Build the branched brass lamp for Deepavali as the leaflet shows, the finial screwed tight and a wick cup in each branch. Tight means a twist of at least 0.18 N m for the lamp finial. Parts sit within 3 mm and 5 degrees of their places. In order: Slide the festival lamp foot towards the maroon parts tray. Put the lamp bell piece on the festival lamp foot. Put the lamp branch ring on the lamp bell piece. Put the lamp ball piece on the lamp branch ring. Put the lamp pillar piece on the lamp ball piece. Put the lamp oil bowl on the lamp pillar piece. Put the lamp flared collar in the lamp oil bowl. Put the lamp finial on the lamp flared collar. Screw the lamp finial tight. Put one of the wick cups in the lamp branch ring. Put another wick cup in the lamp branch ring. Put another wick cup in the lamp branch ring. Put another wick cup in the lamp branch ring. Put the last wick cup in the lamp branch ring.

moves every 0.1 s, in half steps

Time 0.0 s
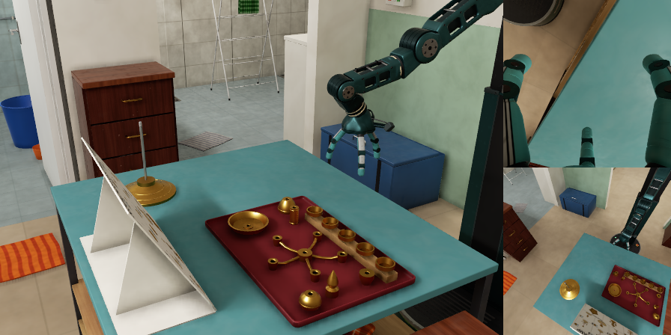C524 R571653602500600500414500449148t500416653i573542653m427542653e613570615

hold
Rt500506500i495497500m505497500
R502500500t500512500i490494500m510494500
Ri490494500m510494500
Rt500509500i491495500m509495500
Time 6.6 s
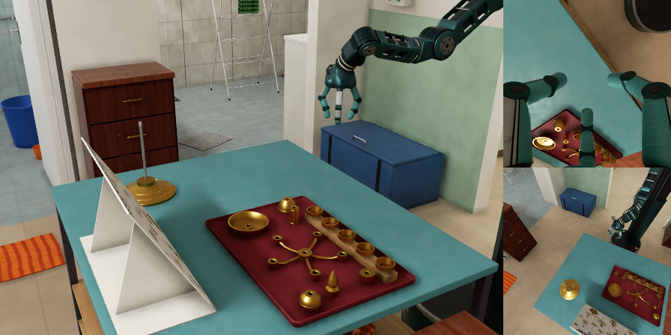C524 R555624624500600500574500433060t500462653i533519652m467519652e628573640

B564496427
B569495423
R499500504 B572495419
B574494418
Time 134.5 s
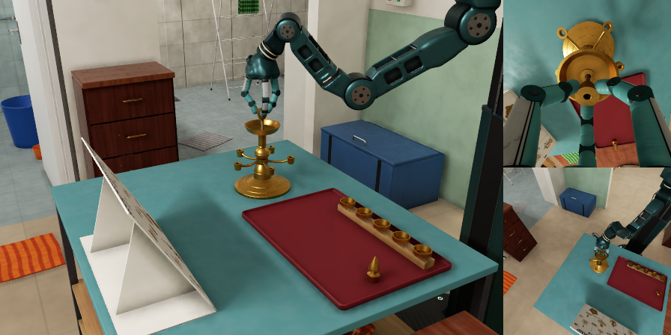C524 R501612596498600497594501465025t500480652i517510651m481511652e567598595

R500538500t499522489m525482483
R500538500t499522489m525481483
R500530500t499522489m525481483
R502520500t499522489m525481483
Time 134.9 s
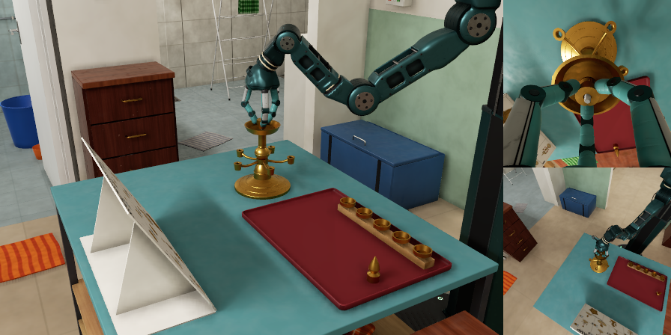C524 R501619596499600497594500465025t500480652i517510651m481511652e570602595

Rt499522489m525481483
Rt499522489m525481483
Rt499522489m525481483
Rt499522489m525481483
R500502500t500511495i488493494m514490493
Rt500499500i499500500m501500500
Ri501500500m499500500
Rt500499500i501501500m499501500
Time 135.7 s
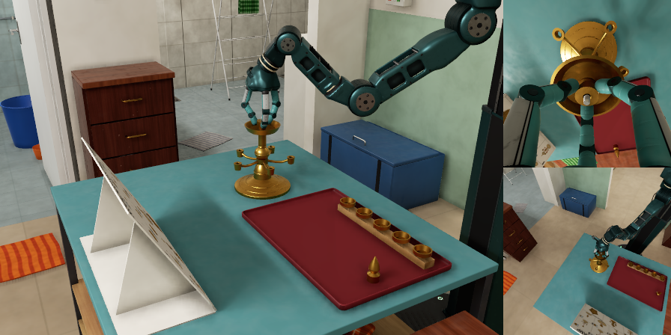C524 R501619596498600497594501465028t500478653i518511652m479512653e570602595

Rt500499500i502501500m499501500
Rt500498500i502501500m498501500
Rt500492499i506503500m495503499
Rt500493500m495503500
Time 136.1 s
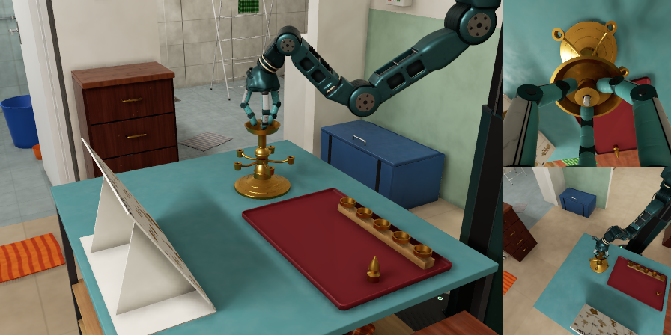C524 R501620596498600497594501465034t500475653i521512652m477513652e570603595

Rt500495500m497502500
hold
Ri501500501m501500500
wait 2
R500474500t500501500i499499500
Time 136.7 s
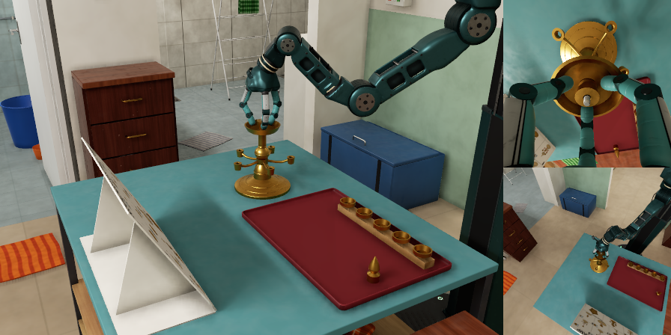C524 R501620596498600497594501465042t500471652i525515653m475515652e570603595

R501454496500498500500t500506498i493496497m506497498
R509454477500494502500t500502500i498499500m501499500
R519474451500490500500t500504499i495497499m504497499
R533496422502486500500t500507498i491495497m509495497
